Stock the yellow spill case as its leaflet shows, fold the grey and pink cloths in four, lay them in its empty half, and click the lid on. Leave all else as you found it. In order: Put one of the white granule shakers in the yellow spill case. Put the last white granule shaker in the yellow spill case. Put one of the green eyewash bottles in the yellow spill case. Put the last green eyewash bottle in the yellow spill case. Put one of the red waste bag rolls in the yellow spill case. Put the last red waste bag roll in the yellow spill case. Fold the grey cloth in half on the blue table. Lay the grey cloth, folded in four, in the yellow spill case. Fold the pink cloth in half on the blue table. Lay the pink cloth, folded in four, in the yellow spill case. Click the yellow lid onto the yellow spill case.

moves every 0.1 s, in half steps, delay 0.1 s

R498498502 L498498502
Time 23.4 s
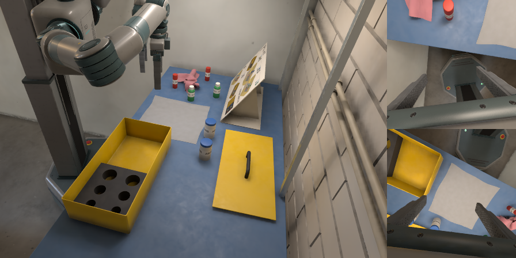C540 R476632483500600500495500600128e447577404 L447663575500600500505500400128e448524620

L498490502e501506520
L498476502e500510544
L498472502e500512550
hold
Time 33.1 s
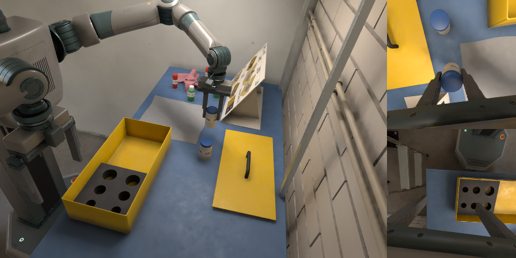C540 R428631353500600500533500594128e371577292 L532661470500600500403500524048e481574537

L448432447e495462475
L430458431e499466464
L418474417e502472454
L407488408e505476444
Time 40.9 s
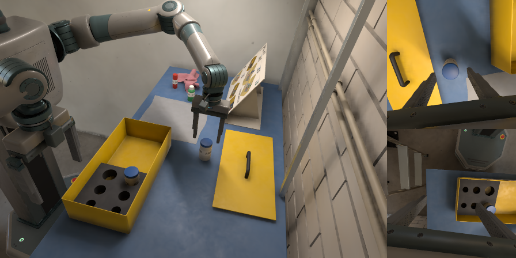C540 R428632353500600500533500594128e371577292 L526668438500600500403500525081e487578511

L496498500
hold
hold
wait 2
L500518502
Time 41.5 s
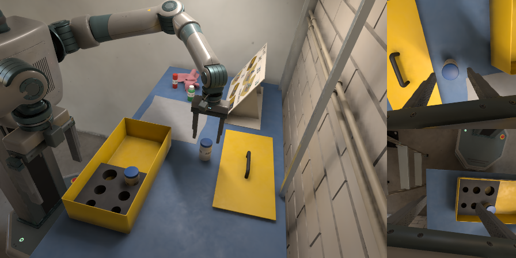C540 R428632353500600500533500594128e371577292 L526668438500600500403500525081e487578511

L500538500
L500558500e508534483
L502564498e506534483
L500554500
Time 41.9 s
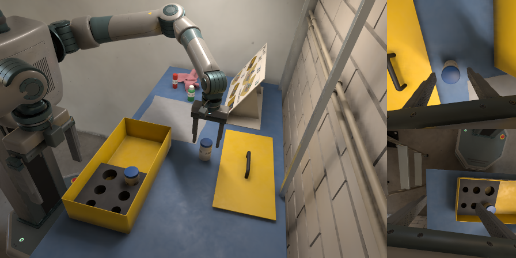C540 R428632353500600500533500594128e371577292 L526677438499600500403499525081e488582509

L500534502
L500516502
hold
hold
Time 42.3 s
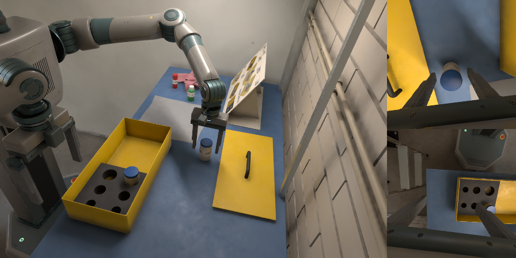C540 R428632353500600500533500594128e371577292 L526682438499600500403499525081e488585508

L498498502500500498462
hold
hold
hold
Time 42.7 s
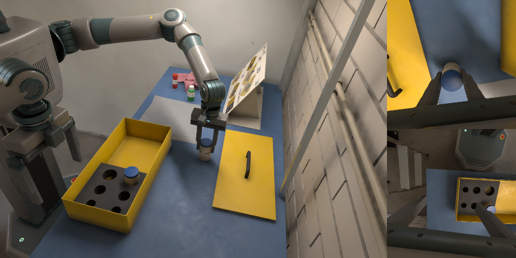C540 R428632353500600500533500594128e371577292 L526682438500600500403500525047e488585508

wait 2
L500472502
L500442502
L498404502
L494382501e487442506
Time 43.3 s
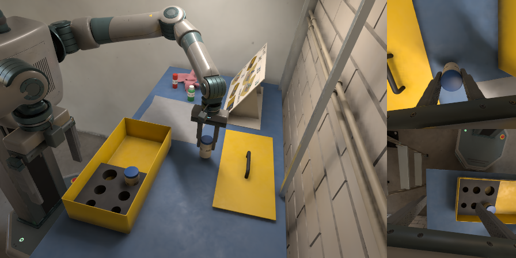C540 R428632353500600500533500594128e371577292 L526674438500600500403500525047e487581510

L484376496e484434502
L471386490e484438498
L448410481e484448496
L427434473e485454494
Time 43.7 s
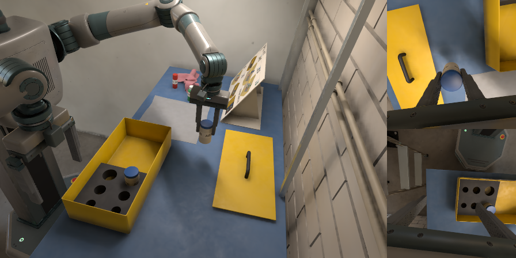C540 R428632353500600500533500594128e371577292 L522654436501600500403501525047e484569511

L402460461500500502500e488464486
L385478453e489468478
L375490450e490470470
L372496448e489472462
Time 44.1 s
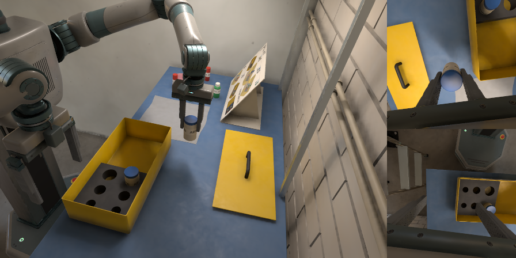C540 R428632353500600500533500594128e371577292 L504649428500600500403500525047e482562508

L370496447e488472454
L368496447e486474448
L367496449e485474442
L367496449e482474435
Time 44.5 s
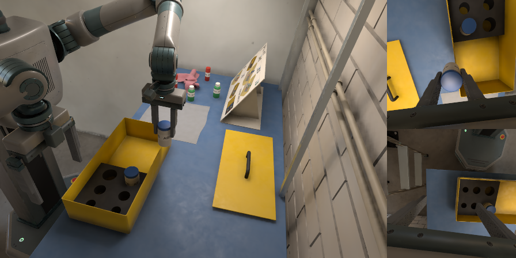C540 R428632353500600500533500594128e371577292 L481649418500600500403500525047e479556500

L369496449e479474429
L369496449
L369496449
L371498450
